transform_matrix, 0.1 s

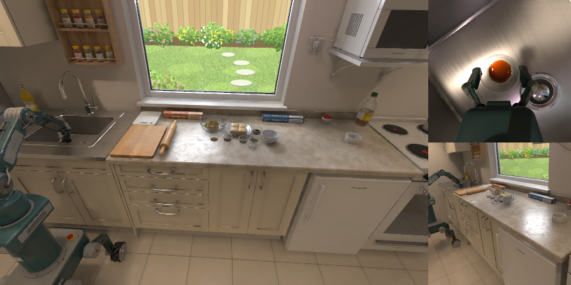R 670 196 781, 28 49 -82, 87 -50 0, 62. Base. Camera -545 -970 1668, 83 3 -56, 5 -100 1
matrix: 0.409 0.869 0.279 0.670 0.715 -0.495 0.494 0.196 0.568 -0.003 -0.823 0.781; gripper: 0.062
base: 0.000 0.000 0.000

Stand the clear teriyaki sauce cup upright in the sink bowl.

matrix: 0.409 0.868 0.281 0.670 0.714 -0.496 0.494 0.196 0.568 -0.001 -0.823 0.770; gripper: 0.054
